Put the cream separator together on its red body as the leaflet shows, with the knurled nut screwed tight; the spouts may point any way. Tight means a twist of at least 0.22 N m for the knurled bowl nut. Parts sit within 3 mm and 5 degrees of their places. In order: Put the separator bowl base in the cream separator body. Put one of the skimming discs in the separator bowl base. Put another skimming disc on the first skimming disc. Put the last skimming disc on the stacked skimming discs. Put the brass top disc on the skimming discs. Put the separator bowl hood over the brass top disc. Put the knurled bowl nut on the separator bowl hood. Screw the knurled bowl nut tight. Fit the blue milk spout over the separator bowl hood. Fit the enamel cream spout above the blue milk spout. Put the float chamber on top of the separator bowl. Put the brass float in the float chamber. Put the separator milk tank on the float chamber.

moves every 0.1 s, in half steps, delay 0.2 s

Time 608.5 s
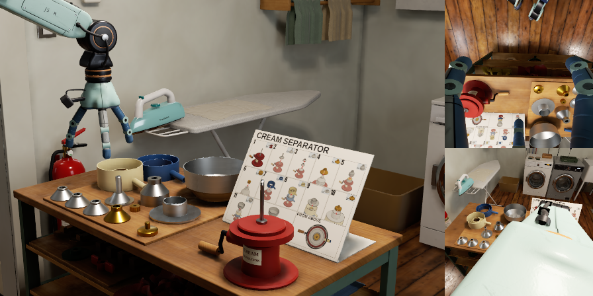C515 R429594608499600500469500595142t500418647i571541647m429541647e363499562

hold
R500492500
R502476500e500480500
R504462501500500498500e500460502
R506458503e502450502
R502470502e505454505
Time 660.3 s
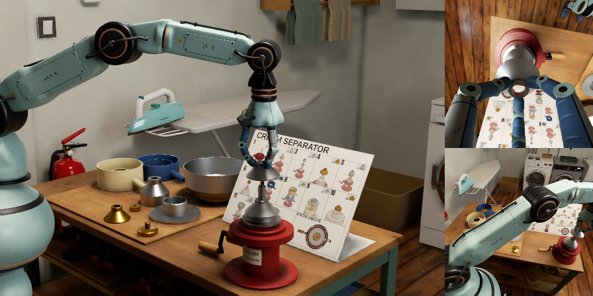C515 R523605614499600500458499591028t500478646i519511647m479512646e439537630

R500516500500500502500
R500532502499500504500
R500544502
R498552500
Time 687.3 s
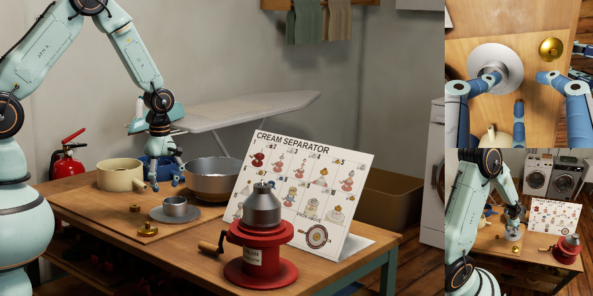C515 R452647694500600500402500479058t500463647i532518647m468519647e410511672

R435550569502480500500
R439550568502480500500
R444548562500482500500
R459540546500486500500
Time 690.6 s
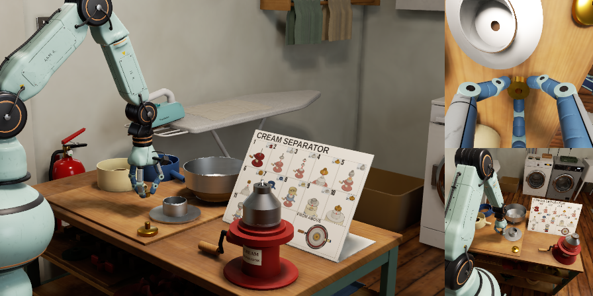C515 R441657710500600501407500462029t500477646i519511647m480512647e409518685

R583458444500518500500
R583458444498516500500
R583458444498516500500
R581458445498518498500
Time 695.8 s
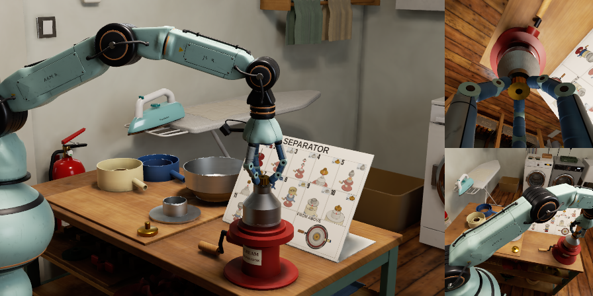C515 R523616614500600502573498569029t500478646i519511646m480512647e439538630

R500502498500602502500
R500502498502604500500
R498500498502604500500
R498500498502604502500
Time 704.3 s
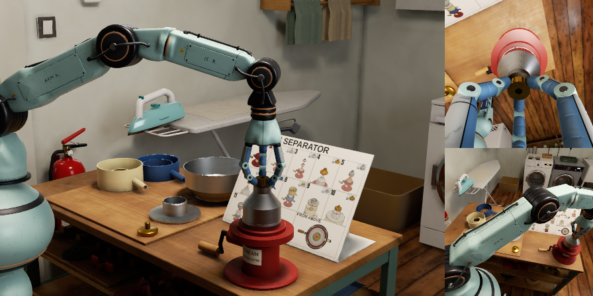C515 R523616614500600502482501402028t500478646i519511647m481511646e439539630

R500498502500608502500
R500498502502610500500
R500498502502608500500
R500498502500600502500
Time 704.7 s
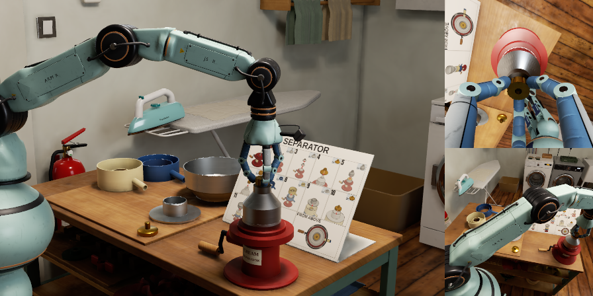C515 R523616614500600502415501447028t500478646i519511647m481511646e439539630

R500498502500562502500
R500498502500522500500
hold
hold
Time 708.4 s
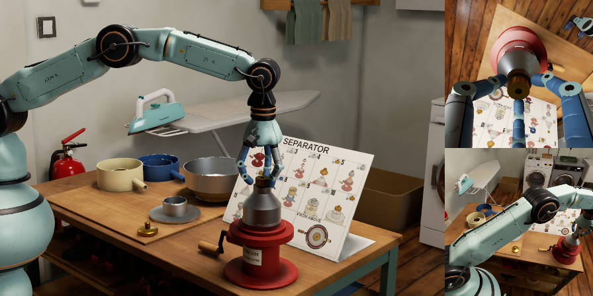C515 R523616614500600502428499569042t500471647i525515647m475514647e439539630

R500498500500478500500
R500500500
hold
Rt500506500i495497500m505497500
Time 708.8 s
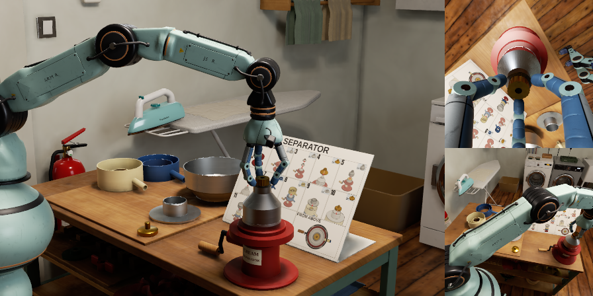C515 R523616614500600502407499537042t500471647i525515647m475514647e439538630

R500500500500502500500
R500500500500506500500t500506500i495497500m505497500
R500500500500516500500t500506500i495497500m505497500
R500500500500532500500t500500499i495497500m505497500
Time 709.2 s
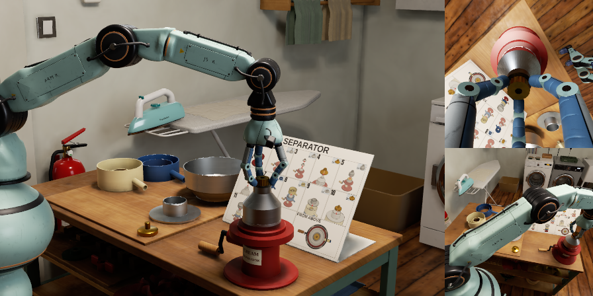C515 R523616614500600502407499538033t500476647i522512647m479512647e439539630

R498500500500564500500t500503499i496498499m503498499
R498500500500594502500t500507497i492496496m507495496
R500500500502606502500t500511496i488495494m511492494
R500500500502608500500t500512495i487494493m512491493
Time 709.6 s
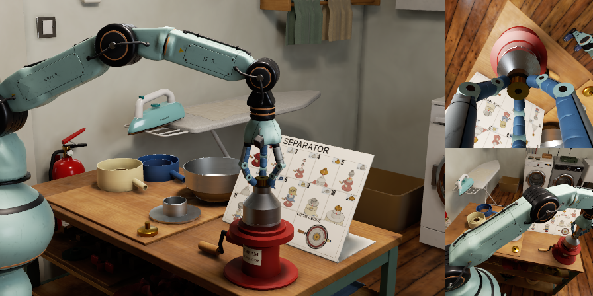C515 R523616614500600501428499569030t500476647i520510648m481512648e439538630

R500498500500608500500
R500498500502608502500
R500498500502608502500t500510496
R500498500502608502500
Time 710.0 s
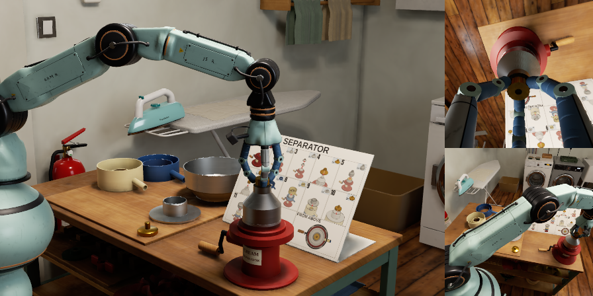C515 R523617614500600501502499600028t500478646i518510647m481512647e439538630

R500498500500608502500
R500498500500610502500
R498498500502610500500
R498498500502608500500
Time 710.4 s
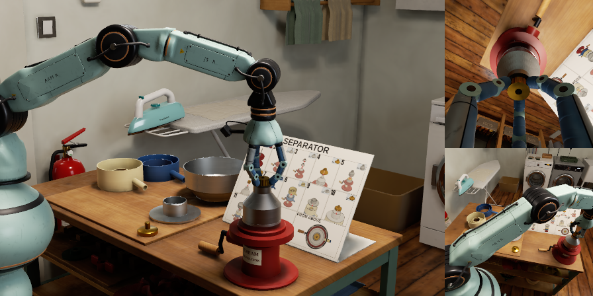C515 R523617614500600501575499567028t500478646i519511647m481512647e440539630

R498498500502608502500m511490494
R500498500502608502500
R498498500500608500500
R498498500500608500500
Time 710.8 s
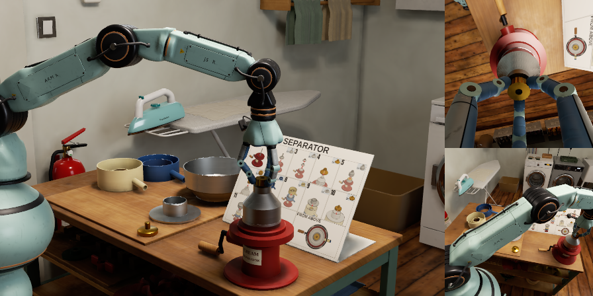C515 R523617614500600502600500490028t500478646i519511647m481512647e440539630

R498498500502610500500
R498498500502608502500
R498496500502608502500
R498496500500608500500
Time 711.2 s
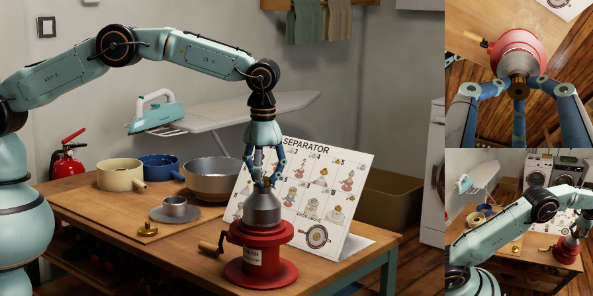C515 R523617614500600502560501420028t500478646i519511647m481512647e439538630

R498498500500608500500
R498496502502608500500
R498496502502608502500m510489494
R498496502502608502500
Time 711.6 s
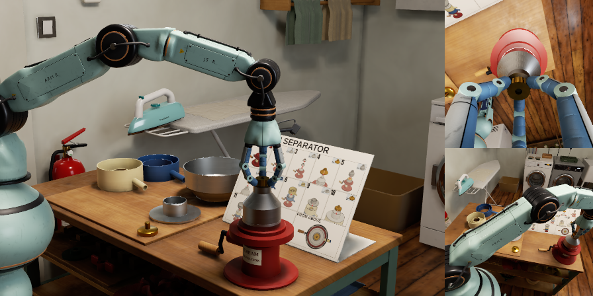C515 R523617614500600501482501402028t500478646i519511647m481512646e439539630

R498496502500608500500
R498496502500608500500
R500496502502608502500
R500496502502600502500
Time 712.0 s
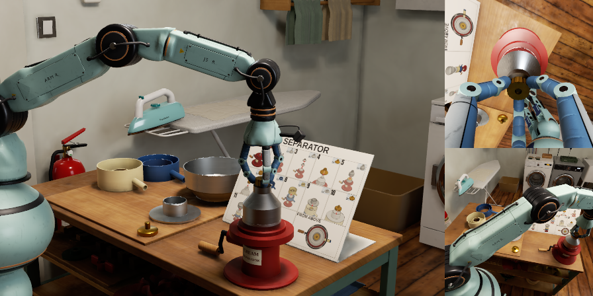C515 R523617614500600501415501447028t500478647i519510647m481511646e439538630

R500496502500564500500
hold
R500496502500504500500
hold
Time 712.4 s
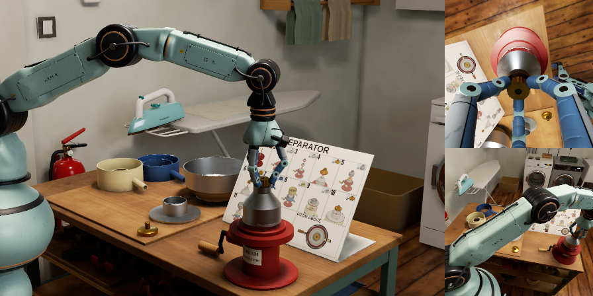C515 R523617614500600502400500503028t500478647i519511646m481511646e439538630

hold
R500498502500498500500t500508497i491496496m508492495
R500498502500496500500t500503499i497498499m503497499
R500498502500484500500t500499500i501500500m499501500
R500498502500466500500t500497500i503501500m497502500
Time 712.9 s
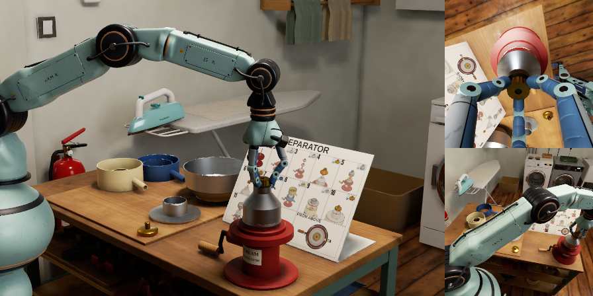C515 R523617614500600502400500503028t500478647i519511646m481511646e439539630

R500500500500434500500t500495500i504502500m496503500
R500502500498406498500t500494500i505503500m495503500
R500502500498394498500t500496500i505503500
R500500500500392500500t500499500i502501500
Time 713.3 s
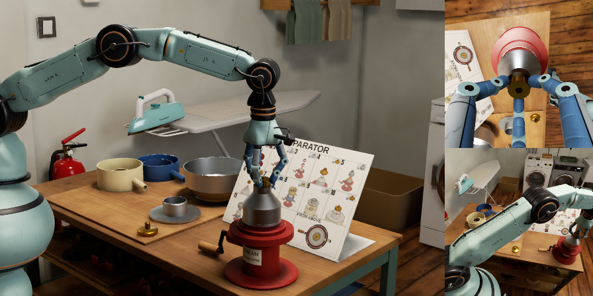C515 R523616614500600502403500475034t500474647i522513647m478512647e440539630

R500500498500390500500
R500500498500392498500
R500500500500392498500
R500500500498392498500
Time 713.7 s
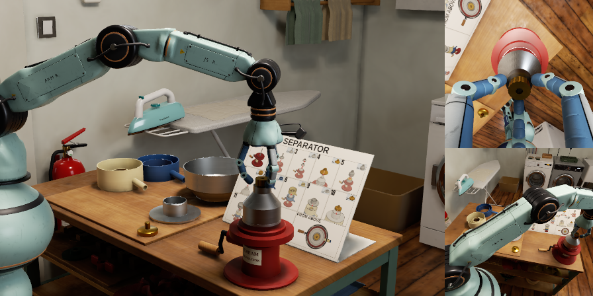C515 R523617614500600502452501412042t500471647i525515647m475514647e440539630

R500500500498390498500
R500498500500392500500
R500500500500394500500
R500500500498392498500
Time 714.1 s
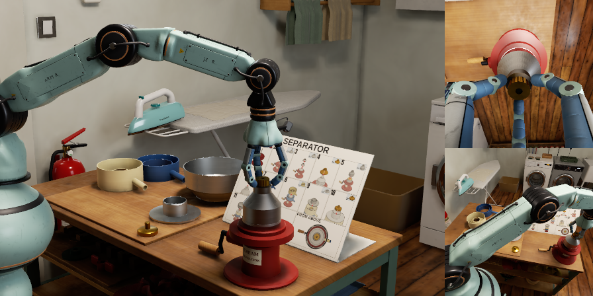C515 R523617614500600501533501406042t500471647i525514647m475515647e439538630

R500500500498392498500
R500500500500392500500
R500502500500392500500
R500500500498392498500
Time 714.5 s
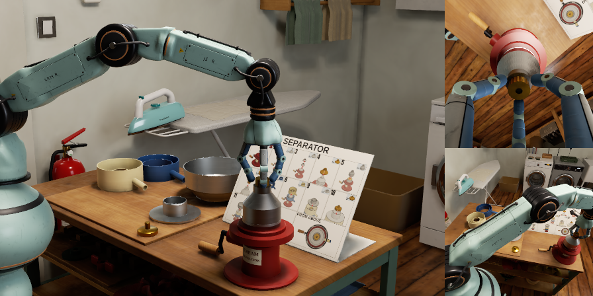C515 R523616614501600501592500460042t500471647i525514647m475515647e439538630

R500498500498392498500
R500500502500392500500
R500502500500392500500
R500500500498392498500
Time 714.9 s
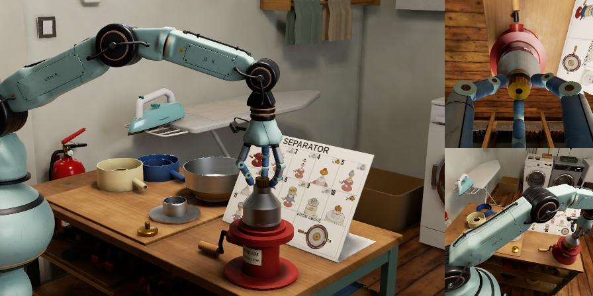C515 R523616614501600501592499540042t500471647i525514647m475515647e439538630

R500498500498392498500
R500498500498392498500
R500502500498392500500
R500500500498392500500
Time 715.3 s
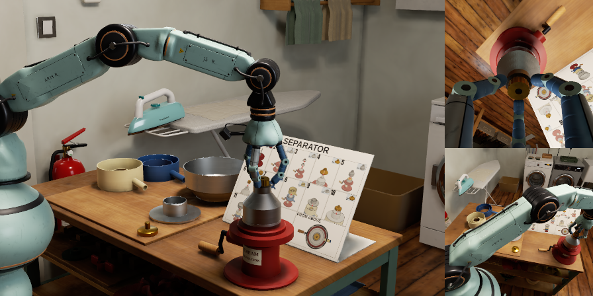C515 R523616614500600502533498594042t500471647i525514647m475515647e439538630

R500500500500390498500
R500500500500392498500
R500500500498392498500
R500500500498400500500
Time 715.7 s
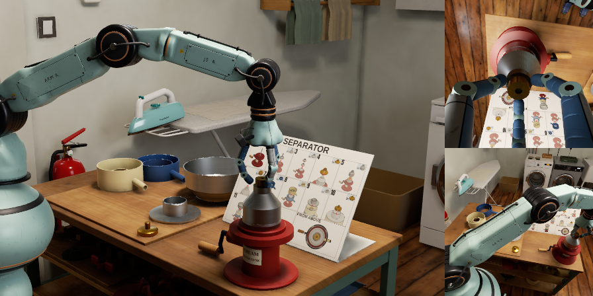C515 R523617614500600502453499588042t500471647i525514647m475515647e439539630

R500500500500438500500
R500500500500478500500
hold
hold
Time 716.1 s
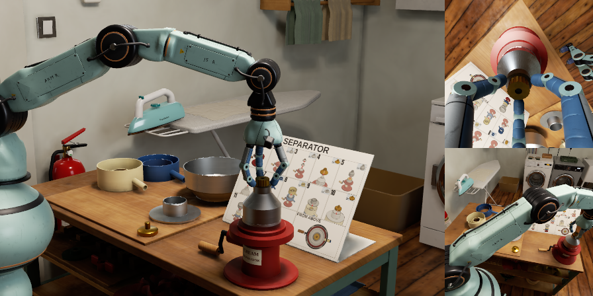C515 R523617614500600502408499539042t500471647i525514647m475515647e440539630

R500500500500502500500t500506500i495497500m505497500
R500500500500506500500
R500500500500516500500t500506500i495497500
R500500500500532500500t500506500i495497500m505497500
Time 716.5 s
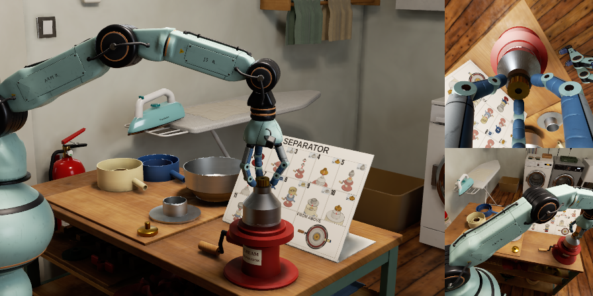C515 R523617614500600502407499538040t500472647i524514647m475514647e440539630

R500500500500564500500t500501500i495497500m505497500
R500500500502594500500t500502499i498499499m501499499
R498500500502606502500t500506497i493497497m505497497
R500502500502608502500t500511496i488495494m509494495
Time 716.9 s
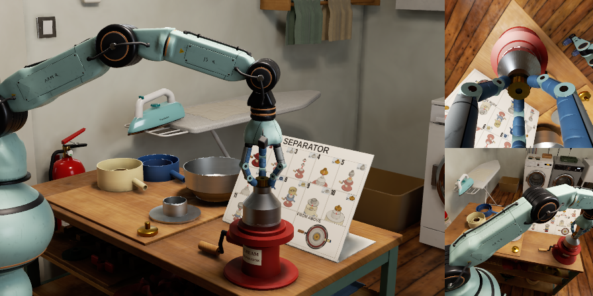C515 R523617614500600501422499562030t500477648i520511648m480512647e439538630

R500500500500608502500t500512495i486494493m513491493
R500498502500608502500
R500500502502608500500
R500498500502608500500
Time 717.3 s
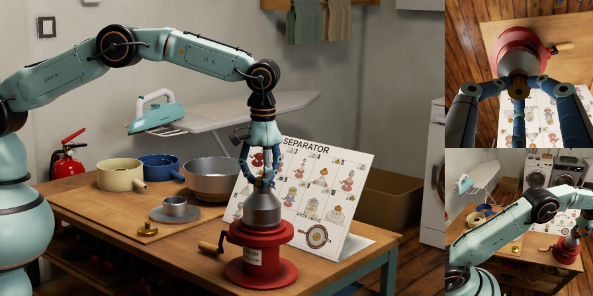C515 R523617614500600501492499600028t500478647i519510647m481512646e439539630

R500498500502608502500
R500498500502608502500
R500498500500608500500
R500498500500606500500
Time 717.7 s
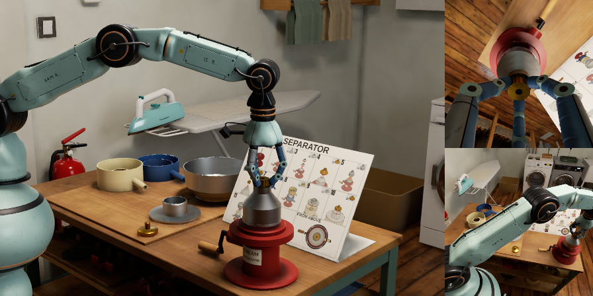C515 R523617614500600502567499574027t500478647i519510647m481511646e439539630

R500498500502608502500
R500498500502608502500
R500498500502608500500
R498498500502608500500
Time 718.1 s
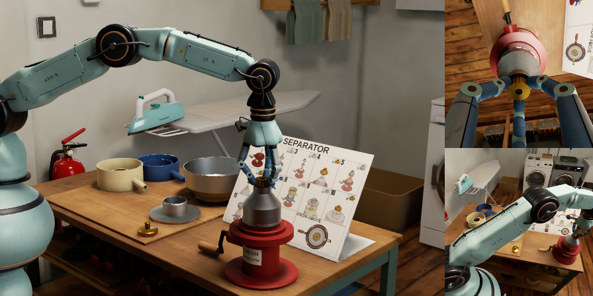C515 R523617614500600501600500500028t500478647i519511647m481512646e440539630

R498498500500608502500
R500498500500610502500
R500498500502610500500
R498498500502608500500
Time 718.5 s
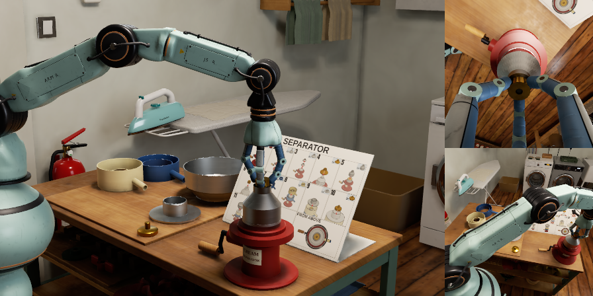C515 R523617614500600501568501427028t500479647i519511647m481512646e440539630

R498498500500608502500
R498498500500610502500
R498498500502608500500
R498498500502608500500i486494494m511490495
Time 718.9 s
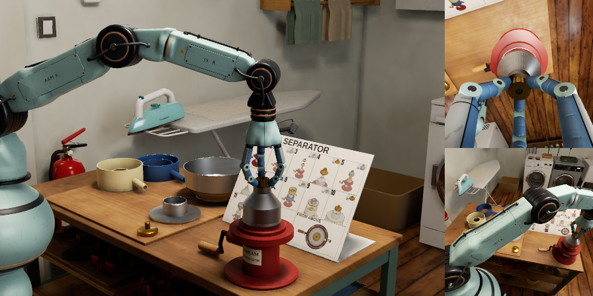C515 R523617614500600501492501400028t500478647i519510647m481512646e440539630

R498498500500608502500
R498498500500610502500
R498498502502608500500
R498498502502602500500
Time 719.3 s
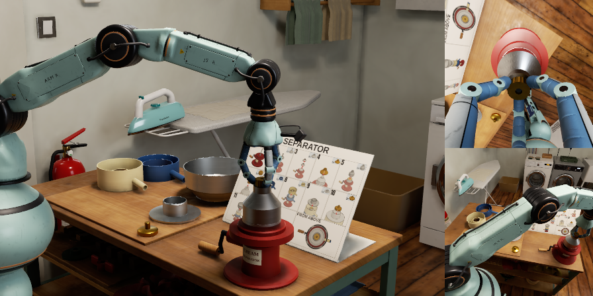C515 R523617614500600502421501438028t500478647i519510647m481511646e440539630

R500498502500562502500
R500498502500522502500
hold
hold
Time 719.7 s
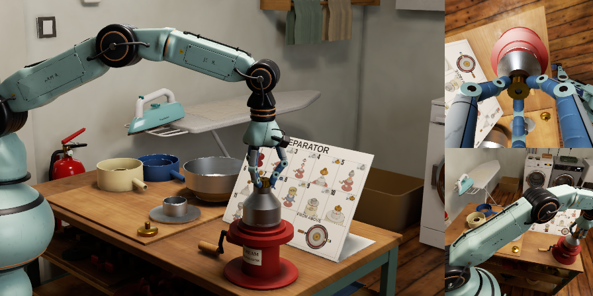C515 R523617614500600502400500501028t500478647i519510647m481511647e440539630

Rt500508497i490496496m509494496
R500500502500496500500t500503499i496499499m503498499
R500500502500484498500t500499500i501501500m499500500
R500500502500466498500t500497500i503501500m497501500
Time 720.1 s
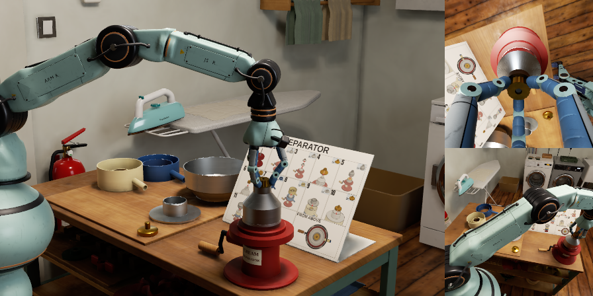C515 R523617614500600502400500503028t500478647i519510647m481511647e440539630

R500500500498434500500t500495500i504502500m496503500
R500500500498406500500t500494500i506503500m495504500
R500500500500394498500
R498500500500392498500t500498500i502501500m498501500
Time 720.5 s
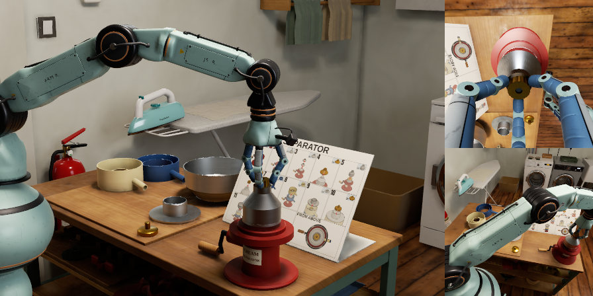C515 R523617614500600501406500465036t500474647i522513647m477512647e440539630

R498500500498392498500
R500500500498392498500
R502500500500392500500
R500500498500394500500
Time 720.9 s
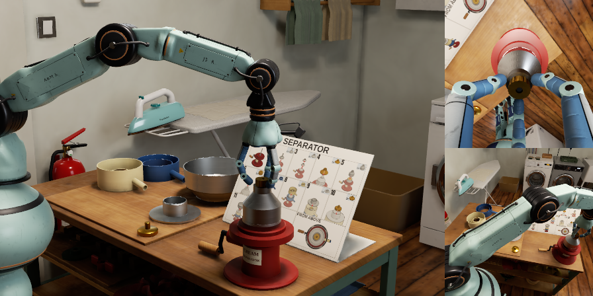C515 R523617614501600501462502407043t500470647i526514647m475514647e439538630

R500502498498392498500
R500500500498390498500
R500500502500390500500
R500500500500392500500
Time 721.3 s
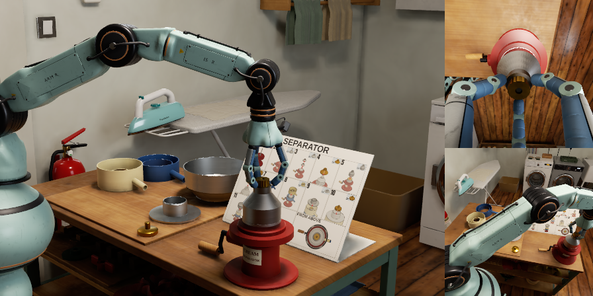C515 R523617614501600501541501409042t500470647i525514647m475514647e439538630

R500500500498392498500
R500498500498392498500
R500500500500392500500
R500502500500392500500
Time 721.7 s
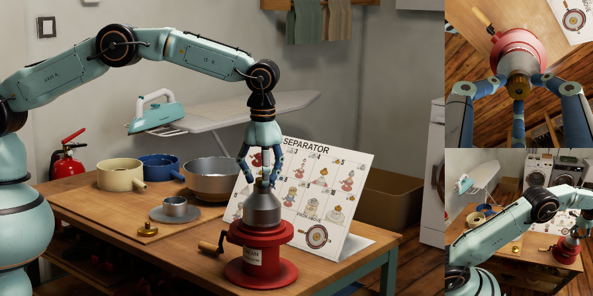C515 R523617614501600501595500470042t500470647i525514647m475514647e439538630

R500500500498392498500
R500498500498392498500
R500500500498394500500
R500502500498392500500
